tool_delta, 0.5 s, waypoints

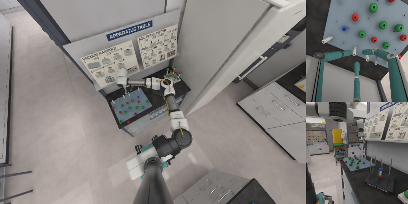R -267 937 586, -6 99 8, -90 -2 -43, 33, tips 0 -23 199, 20 11 199, -20 11 200. Base. Camera 1110, 0 90 44, 100 0 0

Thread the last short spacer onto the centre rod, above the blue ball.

R482641555500485535499i500499500m500500500 B500500500
